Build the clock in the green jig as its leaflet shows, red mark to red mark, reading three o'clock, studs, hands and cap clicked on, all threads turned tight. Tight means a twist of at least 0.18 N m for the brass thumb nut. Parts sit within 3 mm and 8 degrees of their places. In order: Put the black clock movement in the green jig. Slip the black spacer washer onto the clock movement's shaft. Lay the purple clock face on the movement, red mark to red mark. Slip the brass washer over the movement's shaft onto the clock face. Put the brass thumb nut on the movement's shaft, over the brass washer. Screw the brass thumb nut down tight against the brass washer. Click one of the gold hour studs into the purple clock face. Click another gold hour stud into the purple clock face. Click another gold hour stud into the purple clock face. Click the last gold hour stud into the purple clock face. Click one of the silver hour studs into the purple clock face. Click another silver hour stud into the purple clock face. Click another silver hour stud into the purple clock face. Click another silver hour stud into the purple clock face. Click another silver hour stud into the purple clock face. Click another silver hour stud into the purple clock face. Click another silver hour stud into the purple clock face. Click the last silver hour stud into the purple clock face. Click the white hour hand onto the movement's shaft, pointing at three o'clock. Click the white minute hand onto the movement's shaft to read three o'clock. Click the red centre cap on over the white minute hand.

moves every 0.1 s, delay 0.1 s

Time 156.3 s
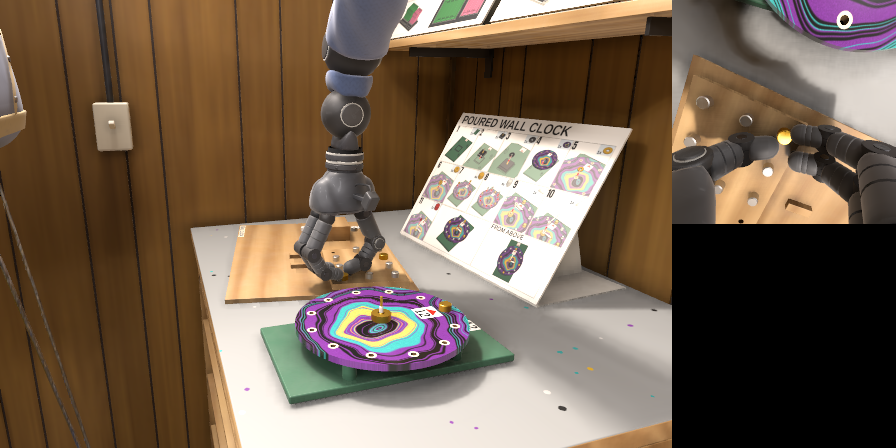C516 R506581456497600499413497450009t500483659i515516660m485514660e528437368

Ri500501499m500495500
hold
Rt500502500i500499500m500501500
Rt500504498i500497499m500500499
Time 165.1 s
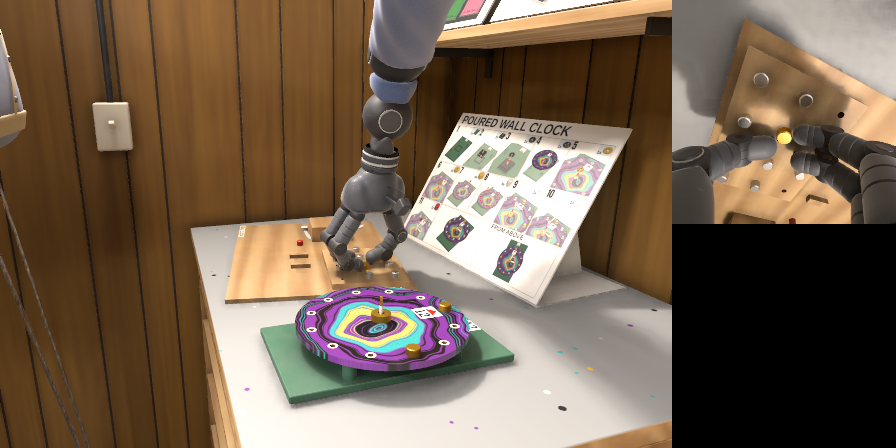C516 R515580469487598517414497450012t500483658i515517660m485517660e528450356

Rt500498500i500499500m500496501
Rm500496501
Ri500500499m500495500
Rm500495500
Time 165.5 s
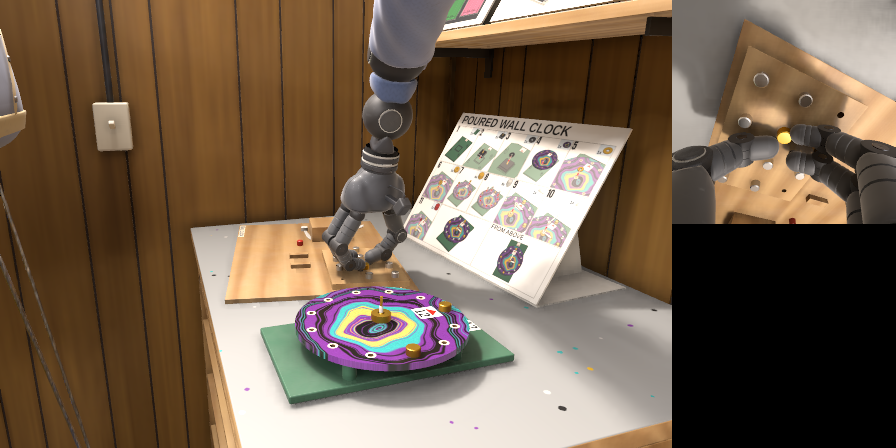C516 R515580469487598517414497450009t500483659i515515660m485513660e528450356

Rt500501500i500499500m500499500
Rt500503499i500497499m500499499
Rt500505500i500495500m500498500
Rt500501500i500499500m500499500
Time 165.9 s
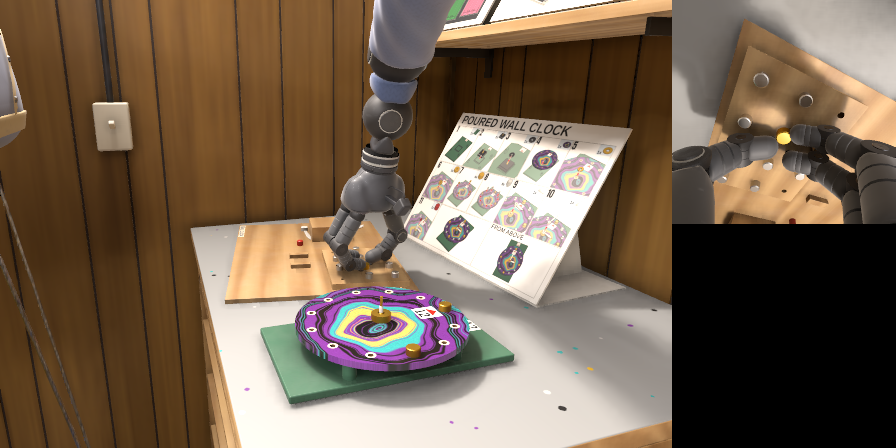C516 R515580469487598517414497450007t500483658i515515660m485509660e527450356

Rt500502499i500498499m500499500
Rt500503497i500497497m500498498
R499497501e500498499
R499491501t500504498i500495498m500497499e500493498
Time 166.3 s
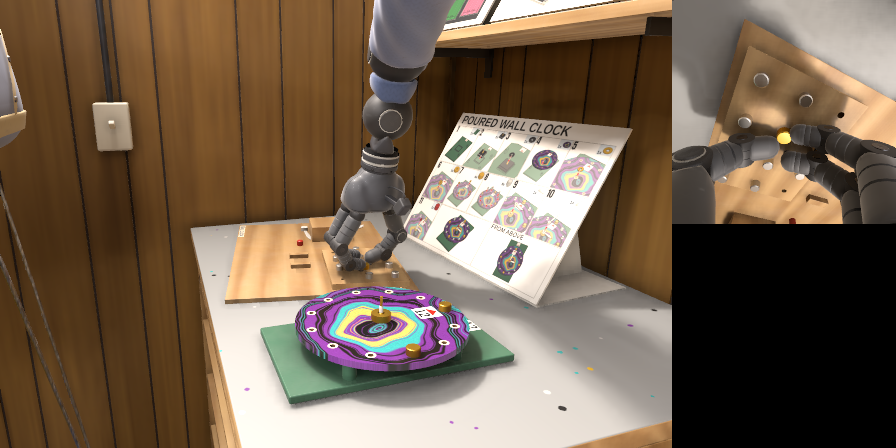C516 R515580469487598517414497450005t500484658i515515660m485507659e527450356

R498484497e500492494
R496479491m500499500e499490486
R492479480
R489479465500500500500e497486463
